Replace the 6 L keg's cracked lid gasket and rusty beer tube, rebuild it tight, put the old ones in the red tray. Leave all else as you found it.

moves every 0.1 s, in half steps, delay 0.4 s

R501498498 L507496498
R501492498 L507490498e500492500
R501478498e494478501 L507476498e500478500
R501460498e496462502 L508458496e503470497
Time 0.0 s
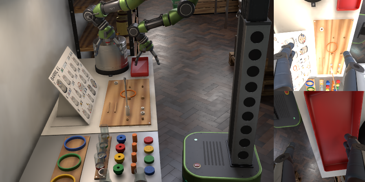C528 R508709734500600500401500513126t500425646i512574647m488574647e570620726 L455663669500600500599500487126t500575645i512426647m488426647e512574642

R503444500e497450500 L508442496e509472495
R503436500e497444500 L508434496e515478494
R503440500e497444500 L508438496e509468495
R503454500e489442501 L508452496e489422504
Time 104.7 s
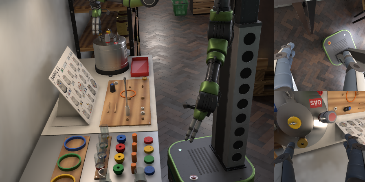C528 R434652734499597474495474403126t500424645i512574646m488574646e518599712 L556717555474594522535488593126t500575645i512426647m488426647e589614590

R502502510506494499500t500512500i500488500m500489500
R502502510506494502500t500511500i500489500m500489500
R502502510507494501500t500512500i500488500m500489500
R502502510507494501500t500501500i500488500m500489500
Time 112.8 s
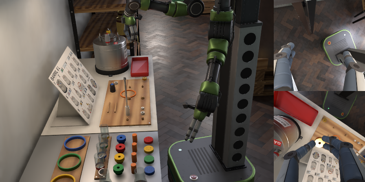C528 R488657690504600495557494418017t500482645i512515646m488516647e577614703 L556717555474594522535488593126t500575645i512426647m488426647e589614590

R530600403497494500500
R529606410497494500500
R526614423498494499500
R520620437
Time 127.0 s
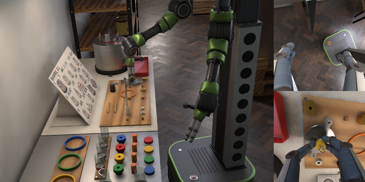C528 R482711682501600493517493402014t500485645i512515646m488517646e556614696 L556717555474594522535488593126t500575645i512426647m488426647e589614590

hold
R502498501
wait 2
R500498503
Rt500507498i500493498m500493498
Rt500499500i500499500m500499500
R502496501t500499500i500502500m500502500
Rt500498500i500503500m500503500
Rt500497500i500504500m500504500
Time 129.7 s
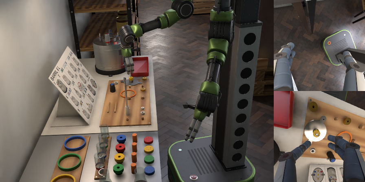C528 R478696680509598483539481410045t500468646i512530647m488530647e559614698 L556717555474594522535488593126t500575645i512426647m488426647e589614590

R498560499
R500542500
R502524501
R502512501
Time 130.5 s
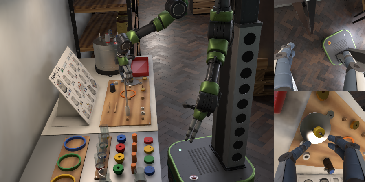C528 R475710678515596477552472419045t500468646i512530647m488530647e551613696 L556717555474594522535488593126t500575645i512426647m488426647e589614590

R502502501
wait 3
R500500500
hold
R495498503
R489498504t500499500
R484498507
R482500506
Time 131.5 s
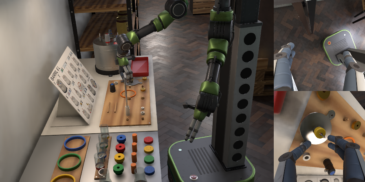C528 R475711678515596477552473419044t500469645i512530647m488530647e551613696 L556717555474594522535488593126t500575645i512426647m488426647e589614590

R481500508t500499500
R481500508
R481498508
R481498508
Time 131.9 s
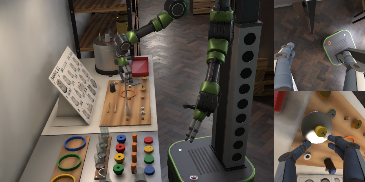C528 R473711679515596477552473419044t500469645i512530647m488530647e549612696 L556717555474594522535488593126t500575645i512426647m488426647e589614590

R481500508
R482500506
R488502506
hold
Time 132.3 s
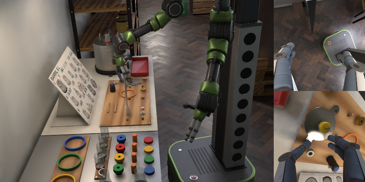C528 R470711680515596477552472419044t500469645i512530647m488530647e546612695 L556717555474594522535488593126t500575645i512426647m488426647e589614590

hold
R502498501
hold
hold
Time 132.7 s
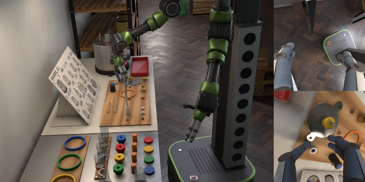C528 R467711681515596477552472419045t500468645i512530647m488530647e542611695 L556717555474594522535488593126t500575645i512426647m488426647e589614590

R513476487
R527456470
R552448442
R576456425
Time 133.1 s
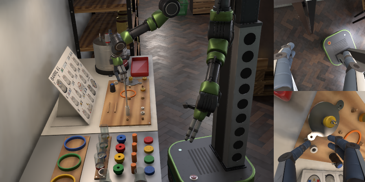C528 R467711681515596477552472419045t500468645i512530647m488530647e542611695 L556717555474594522535488593126t500575645i512426647m488426647e589614590

R601472433
R615486457
R613504494
R596520521
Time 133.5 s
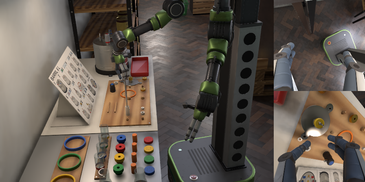C528 R472705675515596477552473419045t500468645i512530647m488530647e548612695 L556717555474594522535488593126t500575645i512426647m488426647e589614590

R565536527
R536546519
R515542510
R505528504
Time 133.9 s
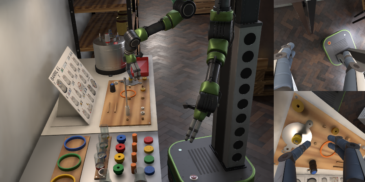C528 R491704670514596477552473419045t500468645i512530647m488530647e567614700 L556717555474594522535488593126t500575645i512426647m488426647e589614590

R502514501
hold
hold
hold
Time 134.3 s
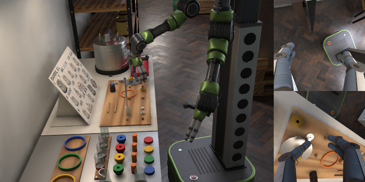C528 R495710672515596477552472419045t500468645i512530647m488530647e568614700 L556717555474594522535488593126t500575645i512426647m488426647e589614590

hold
R504500501t500500501
R510498500
R515498497
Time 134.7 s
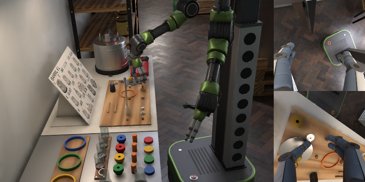C528 R495711672515596477552473419045t500468645i512530647m488530647e568614700 L556717555474594522535488593126t500575645i512426647m488426647e589614590

R521500496
R522500495
R522500495
R523500493
R522500495
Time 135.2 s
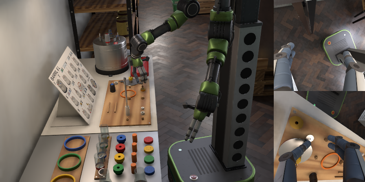C528 R497710672515596477552473419045t500469646i512530647m488530647e570614701 L556717555474594522535488593126t500575645i512426647m488426647e589614590

R523500493t500500499
R522502495
R521502494
R515502497
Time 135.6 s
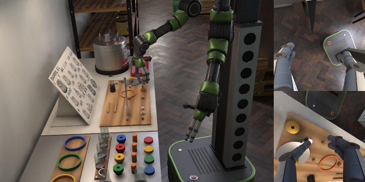C528 R500710671515596477552473419045t500468646i512530647m488530647e571614702 L556717555474594522535488593126t500575645i512426647m488426647e589614590

hold
hold
hold
R502464501t500496500i500505499m500504500
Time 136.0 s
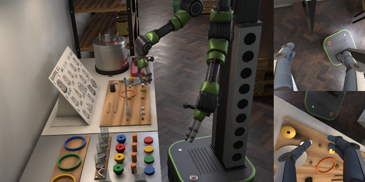C528 R503711670515596477552473419045t500468645i512530647m488530647e573614703 L556717555474594522535488593126t500575645i512426647m488426647e589614590

R499430504502498501500t500487500i500513499m500513500
R494392513t500480500i500521500m500521500
R490374525503496503500t500475500i500526500m500526500
R481366539505496504500t500481500i500520500m500520500
R476368552505494504500t500488500
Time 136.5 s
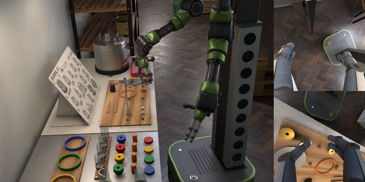C528 R504709670515596477552473419048t500466645i512532647m488532647e576614704 L556717555474594522535488593126t500575645i512426647m488426647e589614590

R467374563506494505500
R462380575506492505500
R459384582509492505500
R456388586509492505500
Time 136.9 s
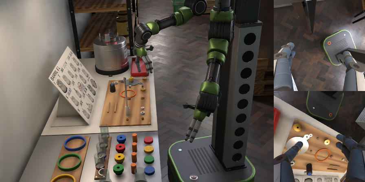C528 R501689674513597479554475420100t500441646i512558647m488558647e581613706 L556717555474594522535488593126t500575645i512426647m488426647e589614590

R454392589509492505500
R450396591508492506500
R442402594508492506500
R438410599508492506500
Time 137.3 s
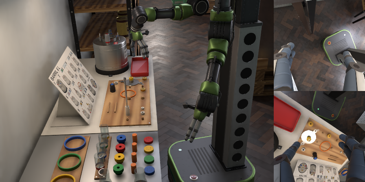C528 R495669685511598483558479421105t500438646i512560647m488560647e582613704 L556717555474594522535488593126t500575645i512426647m488426647e589614590

R431422601509492508500
R426432604509492508500
R419446607509492508500
R412458609509492508500
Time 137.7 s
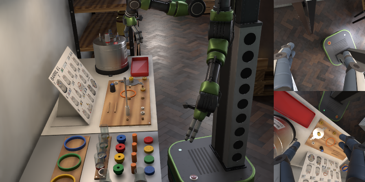C528 R488654698509599486562484423105t500438646i512560647m488560647e577614701 L556717555474594522535488593126t500575645i512426647m488426647e589614590

R409472609509490508500
R406482609509490508500
R405494608511490509500
R408512603511492509500
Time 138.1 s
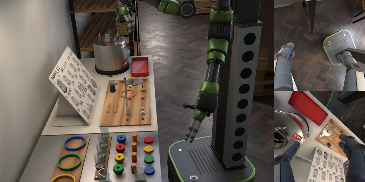C528 R473642717506599492566490426105t500438646i512560647m488560647e561614701 L556717555474594522535488593126t500575645i512426647m488426647e589614590

R428550583509492508500
R451586558508494506500
R473606530
R490604512
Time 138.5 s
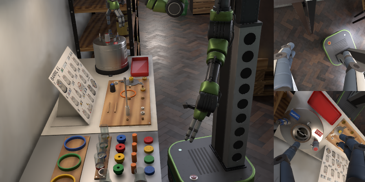C528 R458639735502600497570496429105t500438646i512560647m488560647e546612706 L556717555474594522535488593126t500575645i512426647m488426647e589614590

R500584500502498504500
R504560498
R503532497
hold
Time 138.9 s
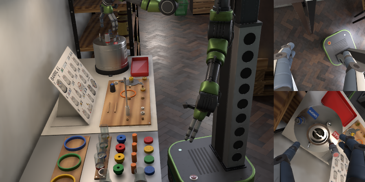C528 R449652744500600500573500431105t500438646i512560647m488560647e544611708 L556717555474594522535488593126t500575645i512426647m488426647e589614590

R503504500
hold
hold
hold
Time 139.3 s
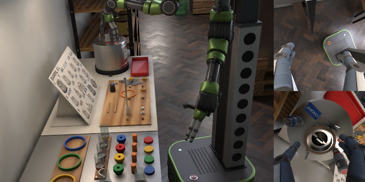C528 R449662744499600501573502432105t500438646i512560647m488560647e545611707 L556717555474594522535488593126t500575645i512426647m488426647e589614590

Rt500508500i500492500m500493500
Rt500512500i500488500m500489500
Rt500512500i500488500m500489500
Rt500502500i500498500m500499500
Rt500501500i500499500m500500499
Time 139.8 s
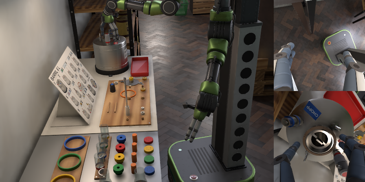C528 R449662744498600501573502432105t500438646i512560647m488560647e545611707 L556717555474594522535488593126t500575645i512426647m488426647e589614590

hold
Rt500503500i500497500m500498500
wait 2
R501496498m500498500
R501490498
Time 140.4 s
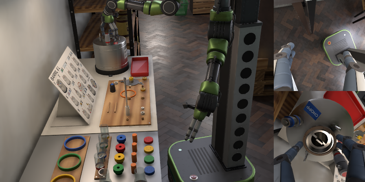C528 R449662744498600501573502432087t500447645i512551646m488552646e545611707 L556717555474594522535488593126t500575645i512426647m488426647e589614590

R500482500
R502474501
R502464501t500503500i500498500m500498500
R504452501i500498500
R510430500500504500500m500497500
R513426500500506500500m500498500
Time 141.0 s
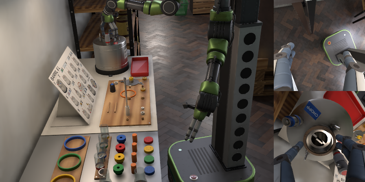C528 R449661744498600501573502432084t500449645i512550647m488551646e545611707 L556717555474594522535488593126t500575645i512426647m488426647e589614590

R513446500
hold
hold
hold
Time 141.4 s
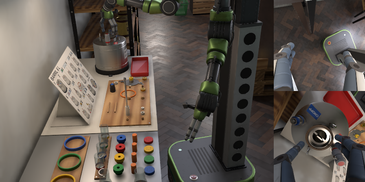C528 R449652744498600501573502431080t500451645i512548647m488548646e545611707 L556717555474594522535488593126t500575645i512426647m488426647e589614590

R520494501500508500500
R537488502500514500500
R556484501500522500500
R567482503498526499500
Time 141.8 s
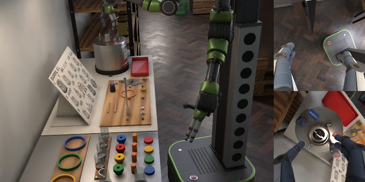C528 R450648744498600501571502430080t500451645i512548647m488548646e545611707 L556717555474594522535488593126t500575645i512426647m488426647e589614590

R581488504498532499500
R599496505498538499500
R610504507501544498500
R614510505501548498500
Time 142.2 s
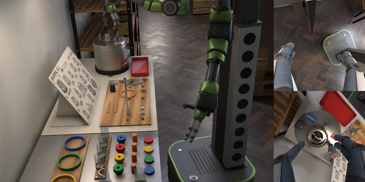C528 R455646745498600501567502426080t500451645i512548647m488548646e548612707 L556717555474594522535488593126t500575645i512426647m488426647e589614590

R614522505501548498500
R610536504500548500500
R598562503500544500500
R585588500500542500500
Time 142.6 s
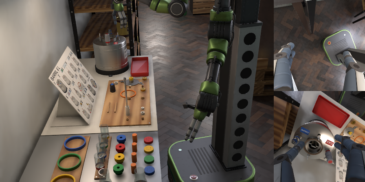C528 R471645746499600501548501412080t500451645i512548647m488548646e561614703 L556717555474594522535488593126t500575645i512426647m488426647e589614590

R565612499500534497500
R545626498501528498500
R528632497500520500500
R519634495500516500500
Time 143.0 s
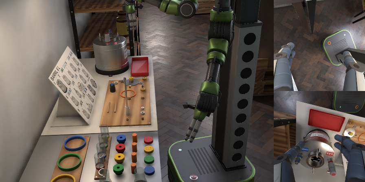C528 R487650746499600502526502403080t500451645i512548647m488548646e571614700 L556717555474594522535488593126t500575645i512426647m488426647e589614590

R514624496500514500500
R512610494500512500500
R508584496500510500500
R508560496
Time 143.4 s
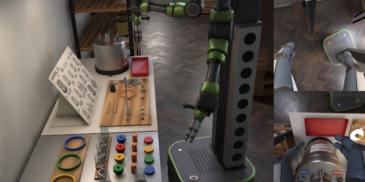C528 R496672746500600502508502400080t500451645i512548647m488548646e578614697 L556717555474594522535488593126t500575645i512426647m488426647e589614590

R504534498
hold
R502504501
hold
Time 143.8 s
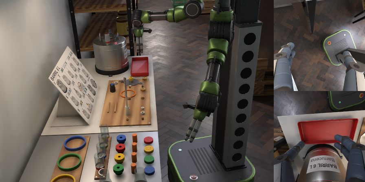C528 R497690745500600501501501400080t500451645i512548647m488548646e576614698 L556717555474594522535488593126t500575645i512426647m488426647e589614590

hold
R500468500500496500500t500492500i500508500m500508500
R500434500500490500500t500486500i500514500m500514500
R494396501500482500500
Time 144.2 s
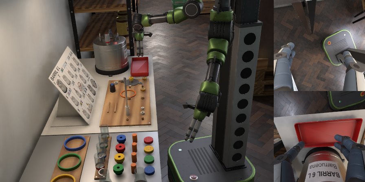C528 R497693745500600502500502400080t500451645i512548647m488548646e575614698 L556717555474594522535488593126t500575645i512426647m488426647e589614590

R492376501500474500500
R484364500500468500500
R482362500500466500500
R472364500500462500500
R459370500499460502500
